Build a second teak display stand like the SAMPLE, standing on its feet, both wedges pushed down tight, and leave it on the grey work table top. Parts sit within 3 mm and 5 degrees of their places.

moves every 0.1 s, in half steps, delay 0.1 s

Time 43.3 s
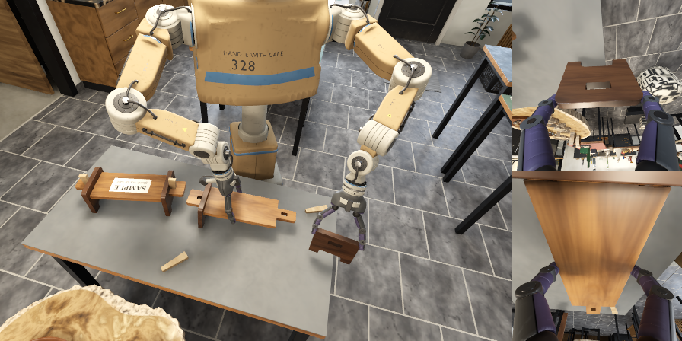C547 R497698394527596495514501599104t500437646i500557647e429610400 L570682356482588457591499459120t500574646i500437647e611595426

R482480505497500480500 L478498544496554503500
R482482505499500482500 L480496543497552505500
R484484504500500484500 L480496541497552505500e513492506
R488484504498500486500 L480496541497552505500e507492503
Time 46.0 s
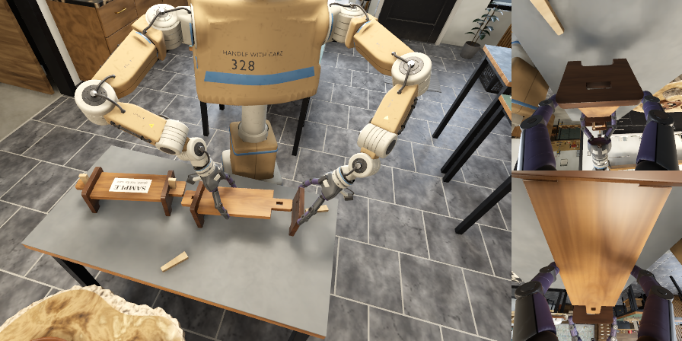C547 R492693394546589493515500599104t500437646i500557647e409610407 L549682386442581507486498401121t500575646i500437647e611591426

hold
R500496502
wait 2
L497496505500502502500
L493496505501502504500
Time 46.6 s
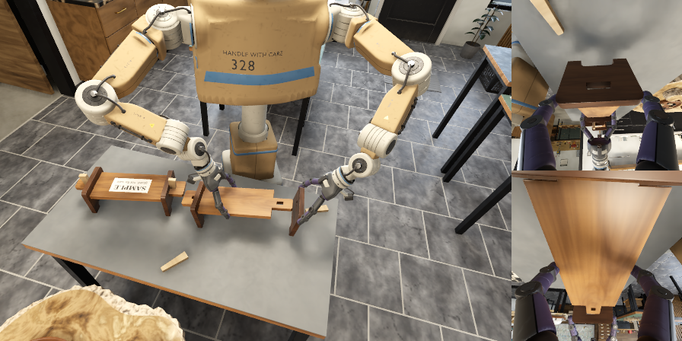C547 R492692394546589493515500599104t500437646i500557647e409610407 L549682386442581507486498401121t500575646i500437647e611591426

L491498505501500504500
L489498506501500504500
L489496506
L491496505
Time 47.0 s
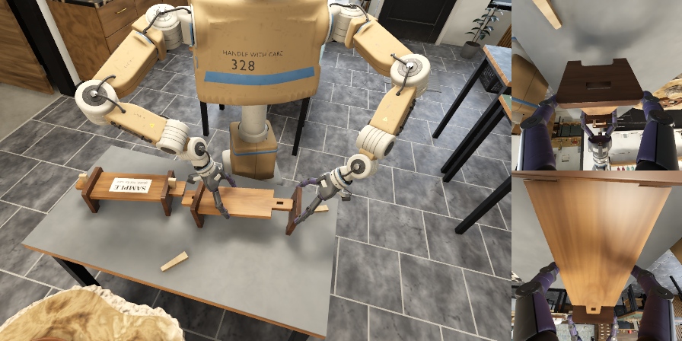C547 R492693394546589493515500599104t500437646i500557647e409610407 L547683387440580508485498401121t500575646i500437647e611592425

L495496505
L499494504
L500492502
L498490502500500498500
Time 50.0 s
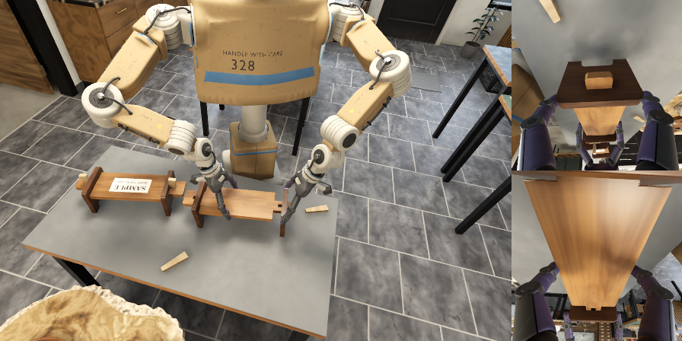C547 R493694394540591494515501599104t500437646i500557647e414610405 L536687389463593504485499401121t500575646i500437647e594588420

R507504503501500506500 L482514505499500508500
R506504501499500508500 L486512504501500506500
R506504501499500508500e529496488 L490510503501500506500
R506502501e523496491 L497508505499500506500
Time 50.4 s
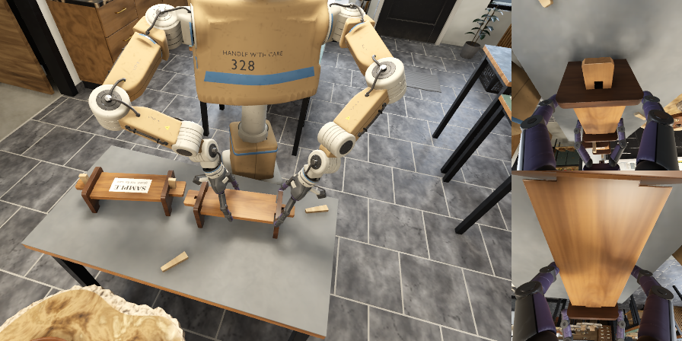C547 R495696394536593494515501599104t500437646i500557647e418610403 L532691389458591505485498401121t500575646i500437647e593593420

R505502503501500504500 L501504504
R503502504t500515501i500475500 L501502504500500502500t500488504i500526502
Rt500505501i500492501 Lt500496502i500509502
Rt500499500i500501500 Lt500501500i500499500
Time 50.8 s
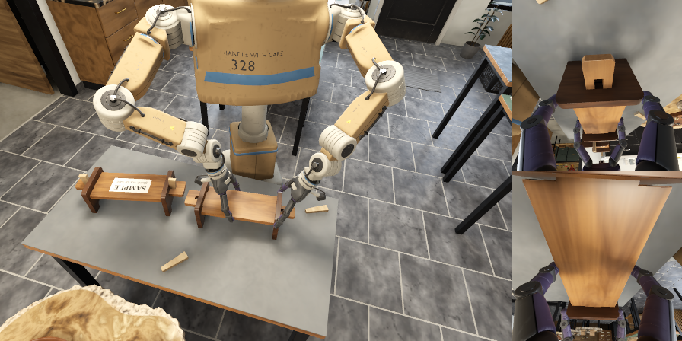C547 R495696394533594495515500599104t500436646i500557647e421609401 L532692389456590505485498401121t500575646i500437647e594595420

Rt500497500i500504500 Lt500503499i500497500
Rt500496500i500505500 Lt500504498i500495500
R502498502t500492500i500514500 Lt500512492i500481494
Rt500494500i500511500 Li500484495
Rt500498500 Lt500502498i500490496
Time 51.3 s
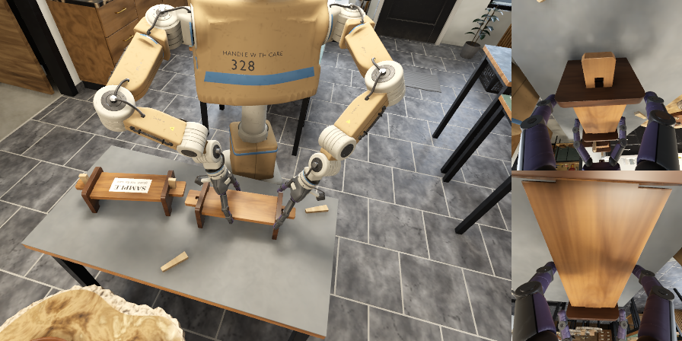C547 R495697394533594495515501599119t500429646i500565647e422610401 L532692389456590505485498401126t500583642i500428646e594595420

Lt500495503
hold
hold
hold
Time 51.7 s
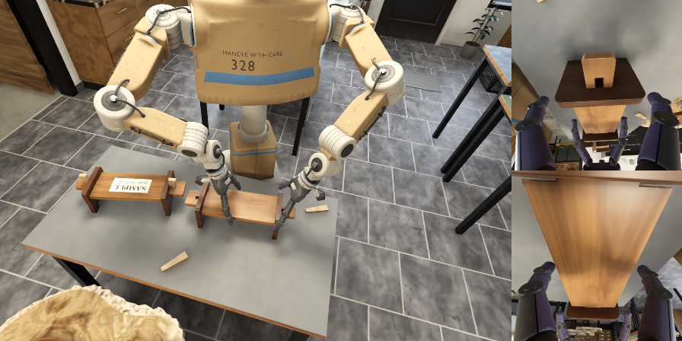C547 R495697394533594495515501599126t500427646i500572647e422610401 L532692389456590505485498401126t500584641i500419642e594595420

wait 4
L502498502
hold
hold
hold
R500490502 L500490502
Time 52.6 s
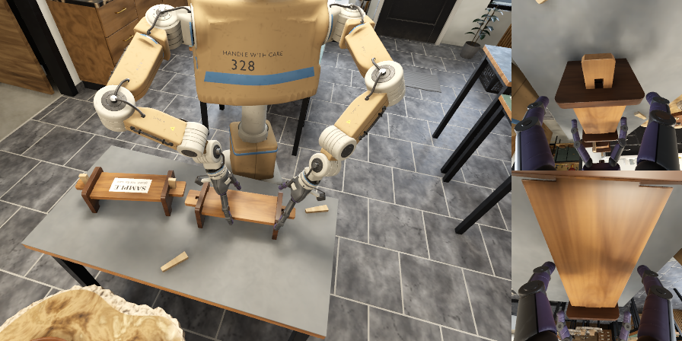C547 R495697394533594495515501599126t500427646i500572647e422609401 L532692389456590505485498401126t500583642i500419642e594595421

R500480502 L503482504500498502500
R500464502498498502500 L509476505
R503450504495496507500 L515474508501496504500t500494504i500506504
R502434502492490513500 L526476510501494506500t500488504i500512504
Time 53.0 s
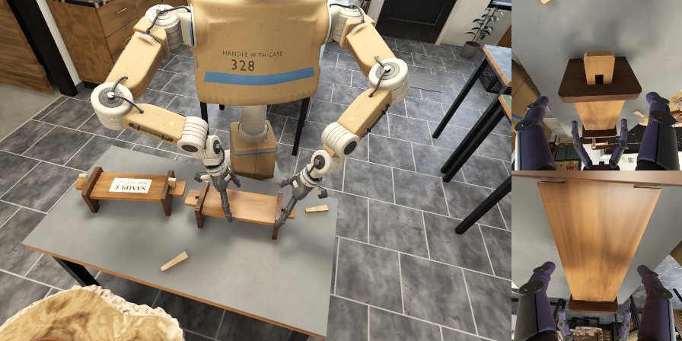C547 R495691394532594494514502599126t500427646i500572647e421607401 L533689389455589504486498401126t500582642i500419642e596593421

R497426496488486518500t500506500i500494500 L537482515501492508500t500488504i500513504
R486432486485482524500t500513500i500488500 L545492518501492508500t500492501i500510501
R474446472484478531500t500512500i500489500e549426479 L551502519501492508500i500513500e552504521
R457464454485476535500t500509500i500489500e546416485 L556508520501490508500t500498500i500512500e552506523
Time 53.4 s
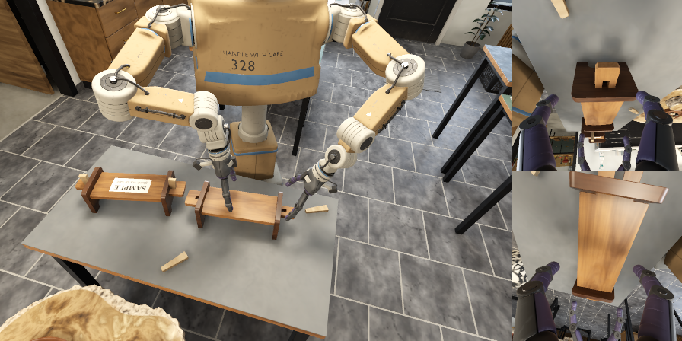C547 R493678391520597487501512599109t500437646i500563647e427596396 L541687392450587502493498400119t500569646i500433647e607592424

R440482438485474537500t500505500i500489500e535430491 L556510520501490508500t500491500i500512500
R428496426487474536500t500504500i500489500e524460497 L554510520501490508500t500490500i500512500
R424504420489476536500t500505500i500489500 L554508522501492508500t500491500i500512500
R421508419489476538500t500507500i500489500 L554508520501492508500t500493500i500512500
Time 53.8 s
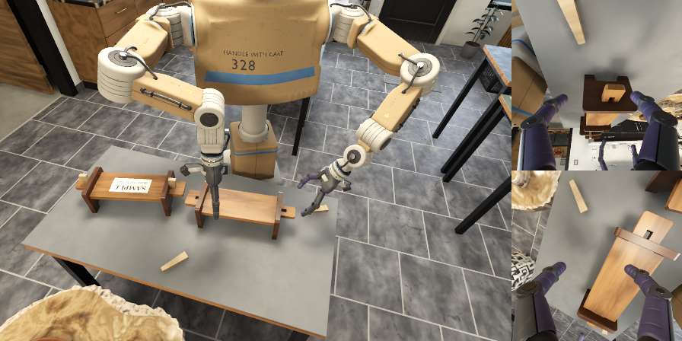C547 R479675376497598479478519596088t500445646i500550647e434582394 L553689396445584499500499400093t500559646i500449646e619593430

R424512422489474538500t500508500i500489500 L554510520501490508500t500493500i500512500
R434524433492476540500t500508500i500488500 L554510520501490508500t500492500i500512500
R446538447494476539500t500508500i500488500 L556508522499490508500t500491500i500512500
R465552465495478537500t500508500i500494500 L554508520499492508500t500491500i500510500e539520545
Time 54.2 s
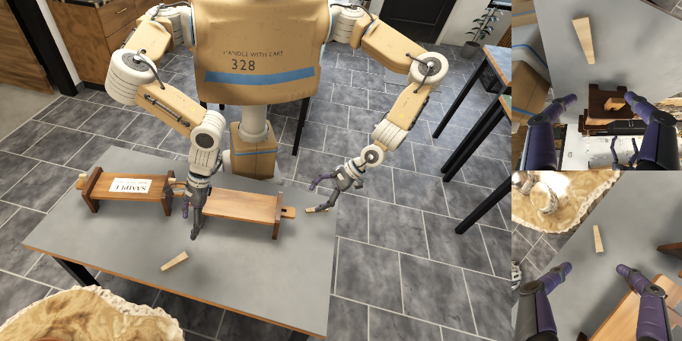C547 R463680360474592472456515589065t500455646i500536647e439583394 L565691400441580495507499400070t500550646i500464647e629596438

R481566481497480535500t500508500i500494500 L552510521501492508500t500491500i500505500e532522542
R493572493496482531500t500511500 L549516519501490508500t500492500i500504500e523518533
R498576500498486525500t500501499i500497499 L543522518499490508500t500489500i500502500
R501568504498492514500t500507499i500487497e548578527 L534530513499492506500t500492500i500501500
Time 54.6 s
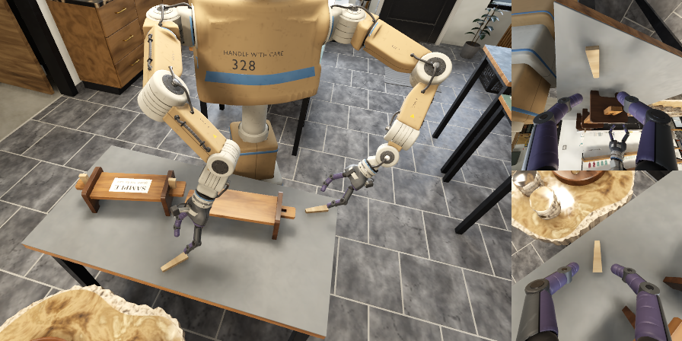C547 R459694355457584466442503581047t500466646i500529647e454595395 L577695404436576491515500401051t500538646i500471647e637599447

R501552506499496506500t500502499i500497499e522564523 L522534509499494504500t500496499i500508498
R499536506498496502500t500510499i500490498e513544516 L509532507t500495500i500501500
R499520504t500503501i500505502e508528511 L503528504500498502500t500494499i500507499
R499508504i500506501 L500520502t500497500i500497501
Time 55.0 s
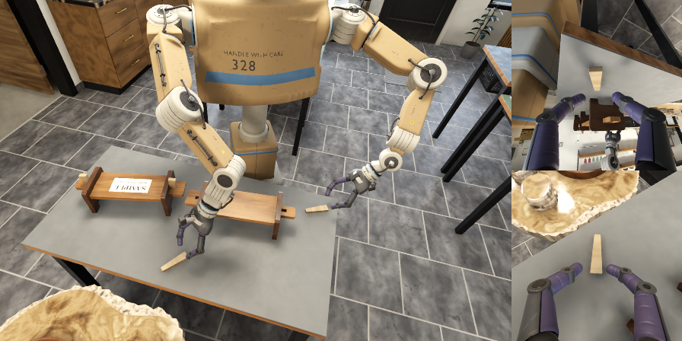C547 R459704356453581465439500579032t500472645i500521645e461608400 L581702405434574488518500402038t500530646i500475646e637604450

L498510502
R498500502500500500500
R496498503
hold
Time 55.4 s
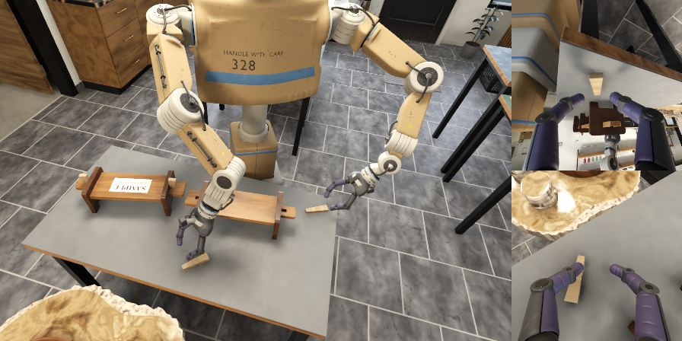C547 R459705355453581464439500579040t500472646i500528646e461610401 L581705405434574488518501402039t500528646i500473647e636607450

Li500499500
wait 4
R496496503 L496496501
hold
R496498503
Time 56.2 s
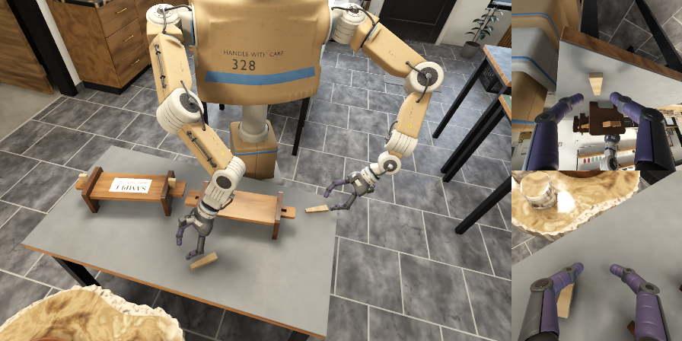C547 R459705356453581464439500579040t500471646i500528646e461609401 L581705405434574488518501402039t500528646i500472647e636607450

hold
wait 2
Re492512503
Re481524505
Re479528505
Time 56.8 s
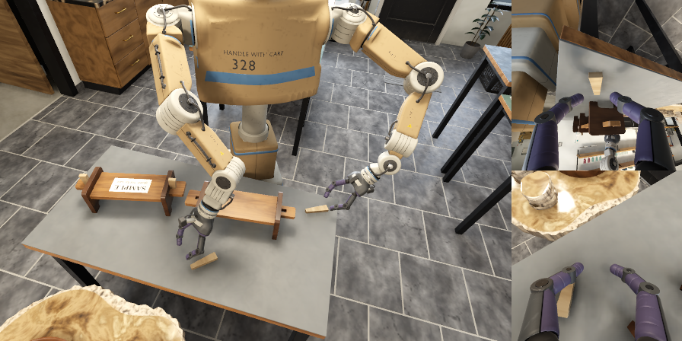C547 R459705356453581464439500579040t500472646i500528646e460610401 L581705405434574488518501402039t500528646i500472647e636607450

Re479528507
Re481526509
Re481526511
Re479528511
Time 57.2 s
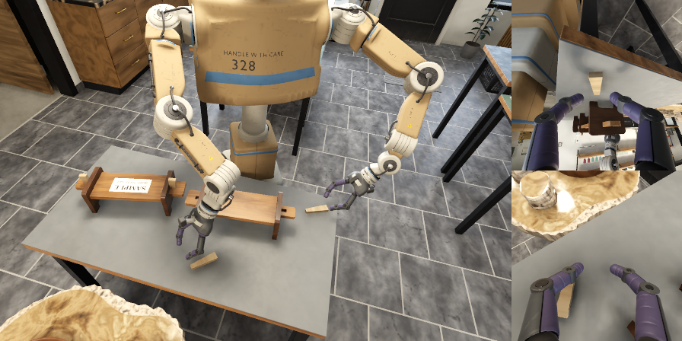C547 R459705356453581465439499579040t500472646i500528646e454616402 L581704405434574488518500402039t500528646i500472647e636607450

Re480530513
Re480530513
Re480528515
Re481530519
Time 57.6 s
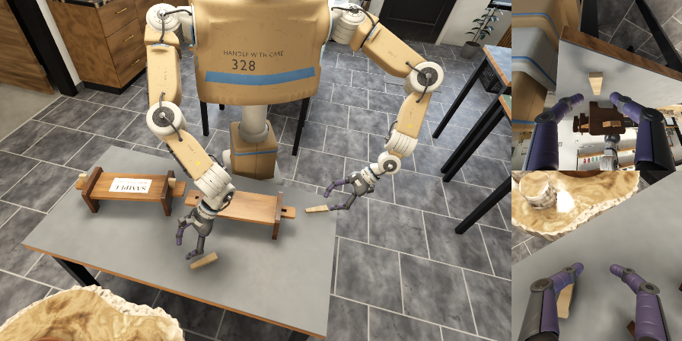C547 R459705356453581465439499579040t500472646i500528646e450622405 L581705405434574488518500402039t500528646i500472647e636607450

Re481530521
R501496504e486526518
R510496503499502496500e501512508
R527494502503506492500
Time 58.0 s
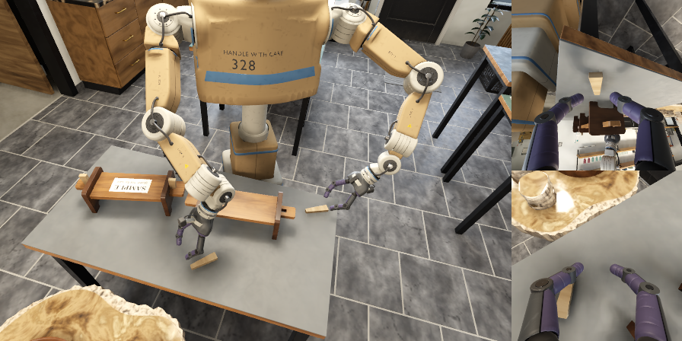C547 R459705356453581465439499579040t500472646i500528646e446629409 L581705405434574488518501402039t500528646i500472647e636607450

R547490501506508489500
R565488501508510487500
R573490501510514484500
R569494502510514484500
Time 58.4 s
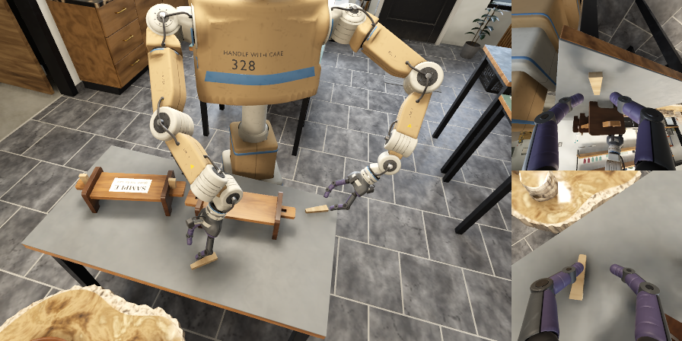C547 R469704355458586471444500583040t500472646i500528646e454626408 L581705405434574488518501402039t500528646i500472647e636607450

R555498502508510487500
R533498501505506491500
R514500502501502494500
R503500504
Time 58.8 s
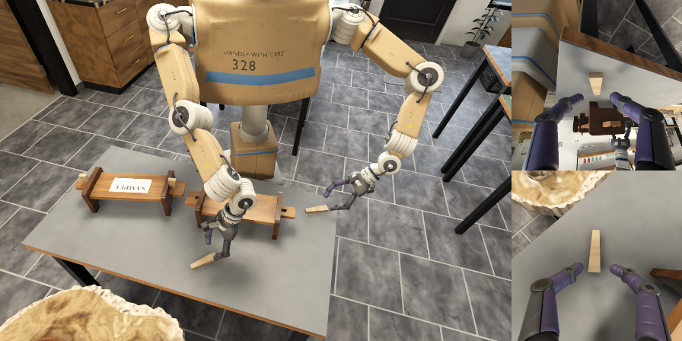C547 R481704355463591480451499587040t500472646i500528646e466620407 L581705405434574488518501402039t500528646i500472647e636607450

hold
R496498503
hold
hold
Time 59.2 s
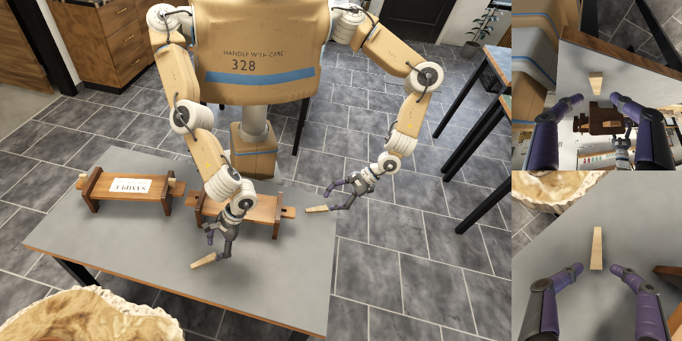C547 R482705355464591480451500587040t500472646i500528646e466620407 L581705405434574488518501402039t500528646i500472647e636607450

hold
R497496505
hold
R497496507
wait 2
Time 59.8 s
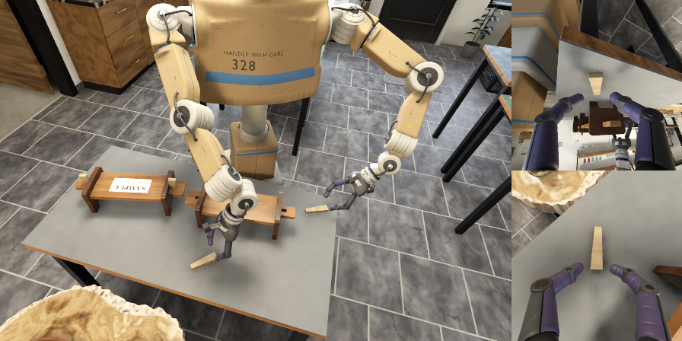C547 R482705355465591480451500587040t500472646i500528646e466620407 L581705405434574488518501402039t500528646i500472647e636607450

R497498505 L496500503
R497504505t500503500i500497501 L496506503498498500500i500501500
R497514505500502500500t500504499i500495499 L498514502t500496499i500506499
R497520505t500502500i500497500 L498520502t500497500i500503500
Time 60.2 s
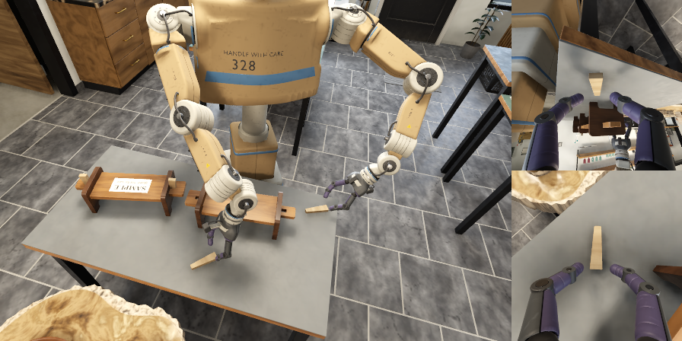C547 R482706355464591480451500587039t500472646i500528646e466620408 L581706405434574487519500402039t500528646i500472647e636608450

R496522503 L498524502t500495499i500507498
R496522503e510510511 L498524502t500501500i500500501
R497518505e506512511 L498520502t500501501
R497514505e505510509 L498514500i500497501
